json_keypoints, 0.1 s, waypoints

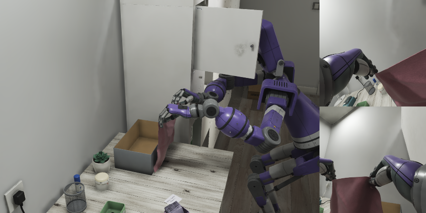R 569 380 265, 46 83 -32, 62 -4 78, 0, tips 15 42 125, 22 49 125, 5 50 126, -13 47 122. L 565 605 273, 62 16 -77, -75 -20 -64, 0, tips 13 -52 123, 23 -51 126, 4 -48 126, -13 -46 122. Camera 165 1802 947, 29 -86 -43, -95 -32 -1
{"right": {"points": [513.6, 281.3, 304.0, 562.7, 380.8, 257.4, 575.1, 380.0, 273.0], "thumb": [14.7, 41.7, 124.6], "index": [21.8, 49.4, 125.4], "middle": [4.7, 49.5, 126.3], "ring": [-12.7, 47.5, 122.0]}, "left": {"points": [490.8, 585.9, 365.0, 557.5, 602.8, 266.1, 572.4, 606.7, 278.9], "thumb": [13.5, -52.0, 122.6], "index": [23.5, -51.3, 126.0], "middle": [3.7, -48.5, 125.9], "ring": [-12.5, -46.5, 122.0]}}

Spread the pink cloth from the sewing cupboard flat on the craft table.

{"right": {"points": [494.9, 281.6, 282.1, 544.2, 380.8, 234.7, 556.5, 380.2, 250.4], "thumb": [19.9, 78.8, 103.7], "index": [18.1, 27.2, 113.5], "middle": [5.0, 35.9, 118.4], "ring": [-12.6, 47.4, 122.0]}, "left": {"points": [473.6, 585.8, 343.7, 536.8, 603.0, 242.7, 552.0, 607.2, 254.9], "thumb": [20.2, -82.3, 104.4], "index": [18.6, -25.8, 113.0], "middle": [4.9, -36.4, 119.0], "ring": [-12.5, -47.3, 121.9]}}
